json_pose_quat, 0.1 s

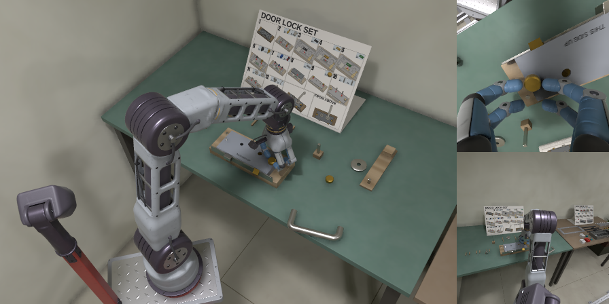R 532 -377 59, 1 0 -100, 95 33 1, 28, tips 18 -22 131, 18 22 131, -18 21 130, -18 -21 131. Base. Camera -295 -185 1143, 64 -3 -77, -17 -98 -10
{"arm": {"position": [0.532, -0.377, 0.059], "rotation": [0.005, 0.581, 0.814, 0.002], "gripper": 0.028, "thumb": [0.018, -0.022, 0.131], "index": [0.018, 0.022, 0.131], "middle": [-0.018, 0.021, 0.130], "ring": [-0.018, -0.021, 0.131]}, "base": [0.000, 0.000, 0.000]}

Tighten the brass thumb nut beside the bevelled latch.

{"arm": {"position": [0.540, -0.371, 0.059], "rotation": [0.007, 0.338, 0.941, 0.001], "gripper": 0.027, "ring": [-0.018, -0.021, 0.130]}}
